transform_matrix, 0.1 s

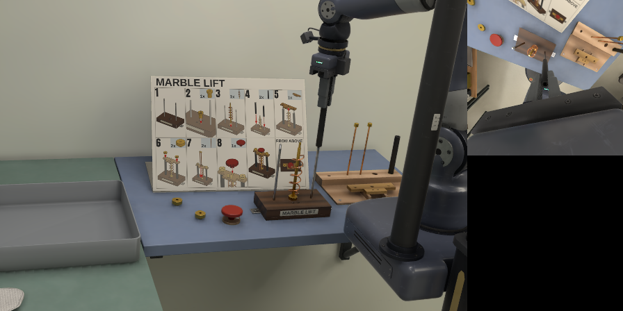R 347 170 287, 0 0 -100, 64 -77 0, 14. Base. Camera -1137 889 805, 87 -30 -38, -29 -95 9
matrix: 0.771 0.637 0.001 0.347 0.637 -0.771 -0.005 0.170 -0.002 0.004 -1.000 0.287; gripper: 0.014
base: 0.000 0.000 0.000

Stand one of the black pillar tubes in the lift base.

matrix: 0.771 0.637 0.002 0.347 0.637 -0.771 -0.004 0.169 -0.001 0.004 -1.000 0.281; gripper: 0.000
